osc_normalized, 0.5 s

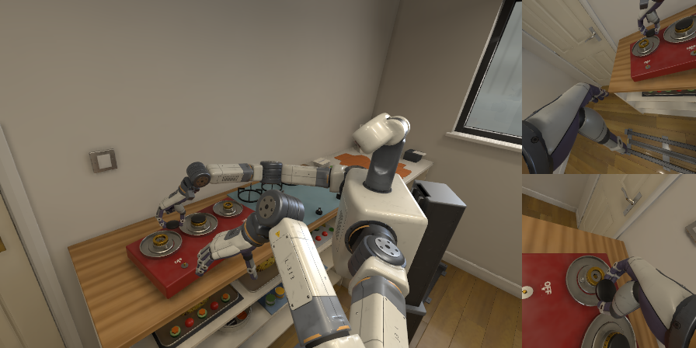R 721 23 157, -1 0 -100, 94 34 -1, 43, tips 14 17 124, 24 74 125, 7 75 125, -10 43 56, -22 42 51. L 400 301 291, 0 0 -100, -100 0 0, 96, tips 15 12 123, 21 -106 124, 4 -106 125, -13 -107 122, -28 -104 102. Base. Camera 255 729 754, 18 -89 -42, -97 -22 6

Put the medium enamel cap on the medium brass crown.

[0.188, 0.199, -0.127, 0.002, -0.004, -0.032, 0.41, -0.003, -0.015, 0.006, 0.001, 0.006, 0.003, 0.001, 0.007, 0.001, 0.000, 0.000, 0.000, 0.000, 0.000, 0.000, 0.000, 0.000, 0.000, 0.000, 0.000, 0.000, -1.00, 0.000, 0.000, 0.000, 0.000, 0.000, 0.000, 0.000, 0.000, 0.000, 0.000, 0.000, 0.000, 0.000, 0.000, 0.000, 0.000, 0.000, 0.000]
